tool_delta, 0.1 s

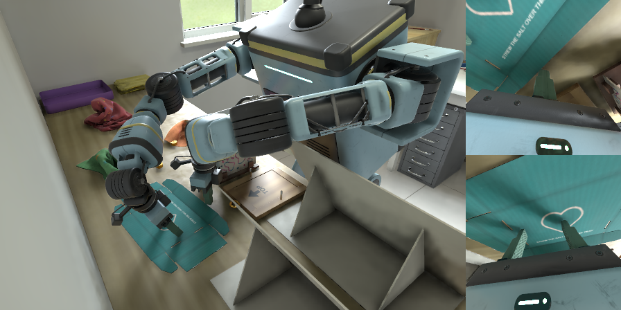R -196 618 617, 33 91 26, -62 0 78, 70. L -95 608 705, 2 100 1, 32 -1 95, 0. Base. Camera 1434, -2 54 84, 100 4 0

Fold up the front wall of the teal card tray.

R501501510499499500500 L507488488505504500500 B500500500
